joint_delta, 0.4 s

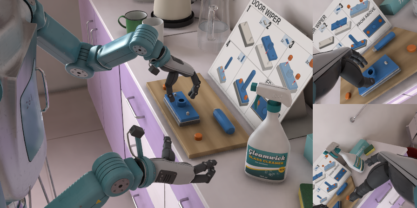R joints 12 26 -5 125 41 -54 90, 520 -157 956, 36 91 -21, 85 -41 -33, 96, tips 15 -12 123, 21 106 124, 4 106 125. L joints 37 24 -27 115 9 -100 47, 531 216 871, 1 -2 -100, -96 -29 -1, 46, tips 15 -16 124, 21 -78 125, 4 -77 125. Torso joints 265. Base. Camera 431 -1081 1710, 2 83 -55, 100 -3 -2

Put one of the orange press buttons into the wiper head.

R500500500500499500500500 L498560577556583462447501t500500501m500500500
